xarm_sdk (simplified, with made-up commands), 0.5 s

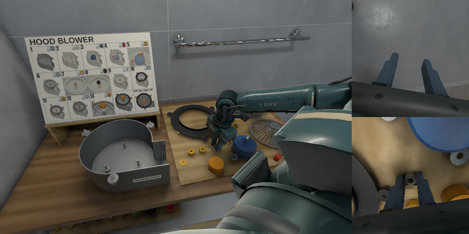R 309 -438 823, 1 0 -100, -97 23 -1, 21. L -144 375 396, -42 -10 -90, -75 59 29, 41. Base. Head -40 40. Camera 95 -54 1312, 59 -49 -64, -64 -77 0
right.set_servo_cartesian([308.7, -438.1, 822.9, -179.7, 0.0, -103.4])
right.set_gripper_position(159)
left.set_servo_cartesian([-144.1, 375.2, 395.7, 162.2, -18.9, -122.5])
left.set_gripper_position(317)
base.move(0.0, 0.0, 0.0)
head.move(-39.6, 39.9)

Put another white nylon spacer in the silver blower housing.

right.set_servo_cartesian([311.0, -433.8, 836.1, -179.7, 0.0, -103.4])
right.set_gripper_position(64)
left.set_servo_cartesian([-144.2, 375.2, 395.7, 162.2, -18.9, -122.5])
base.move(-0.2, 0.1, 0.0)
